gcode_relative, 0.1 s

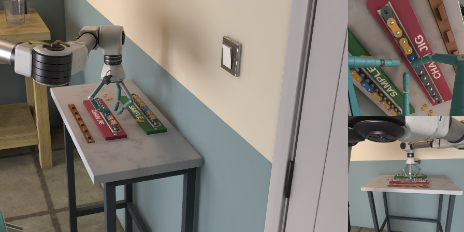R 532 -241 9, 0 0 -100, -45 89 0, 28, tips 0 -21 167, 17 9 164, -18 10 168. Base. Camera 13 -1834 756, 39 83 -40, 91 -41 3

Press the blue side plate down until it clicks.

G91 G1 X-0.2 Y0.0 Z-3.1 A0.0 B0.0 C0.0 S29.3
M100 (index) -0.6 0.7 1.3
